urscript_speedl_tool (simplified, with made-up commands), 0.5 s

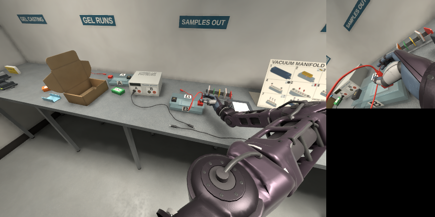R 228 394 555, -86 8 50, 50 -1 87, 28, tips 12 19 104, 20 59 105, 5 59 105, -8 34 55, -18 33 49. Base. Head -50 40. Camera 503, 0 65 76, 100 0 0

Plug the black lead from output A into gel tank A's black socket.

speedl(in_tool([0.017, 0.001, -0.114, 0.00, 0.00, 0.00]), a=5)
rq_move(168)
set_thumb([0.000, 0.000, 0.000])
set_index([0.000, 0.000, 0.000])
set_middle([0.000, 0.000, 0.000])
set_ring([0.000, 0.000, 0.000])
set_little([0.000, 0.000, 0.000])
set_base([0.000, 0.000, 0.000])
set_head([0.00, 0.00])
